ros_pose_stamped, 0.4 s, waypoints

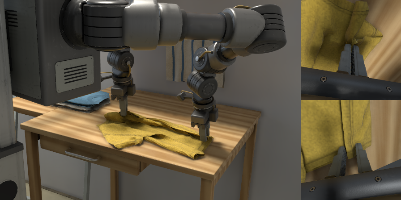R 519 -278 28, 32 6 -94, 93 17 33, 20. L 465 39 52, 16 6 -99, 92 35 17, 3. Base. Camera -528 -834 524, 76 57 -31, 61 -79 3
right_pose: {position: {x: 0.5189, y: -0.2775, z: 0.0278}, orientation: {x: 0.630, y: 0.758, z: 0.128, w: 0.106}}
right_gripper: {position: 0.0197}
left_pose: {position: {x: 0.4652, y: 0.0388, z: 0.0518}, orientation: {x: 0.568, y: 0.819, z: 0.070, w: 0.051}}
left_gripper: {position: 0.0033}
base: {forward: 0.0000, left: 0.0000, turn_left: 0.000}

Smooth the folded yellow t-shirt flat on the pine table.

right_pose: {position: {x: 0.5107, y: -0.2795, z: 0.0266}, orientation: {x: 0.635, y: 0.764, z: 0.084, w: 0.070}}
left_pose: {position: {x: 0.4650, y: 0.0387, z: 0.0521}, orientation: {x: 0.568, y: 0.819, z: 0.071, w: 0.051}}
left_gripper: {position: 0.0003}
base: {forward: 0.0001, left: 0.0000, turn_left: 0.000}
